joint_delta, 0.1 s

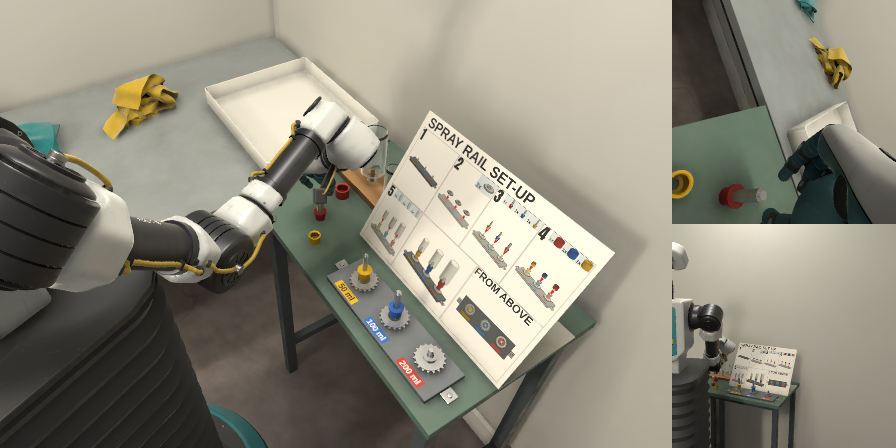R joints 33 -7 72 32 -88 -97, 567 -66 872, 34 4 -94, -12 99 0, 17, tips 15 25 124, 15 70 126, 7 44 74, -10 40 66, -21 39 59. Torso joints 420. Base. Camera -84 -578 1631, 56 40 -72, 59 -81 0

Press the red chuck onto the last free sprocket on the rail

R499500500500502500501t500500500i500500500m500500500r500500500l500500500 B500500500
